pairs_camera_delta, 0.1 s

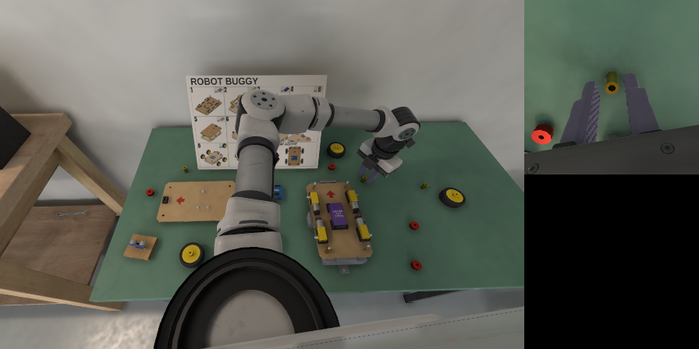R 341 4 737, 0 58 82, 54 69 -49, 25. Base. Head -7 54. Camera 634, 0 -58 -81

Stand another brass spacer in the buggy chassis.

position x=+0 y=+4 z=+5 rotation rx=+0.1 ry=+0.1 rz=-0.1
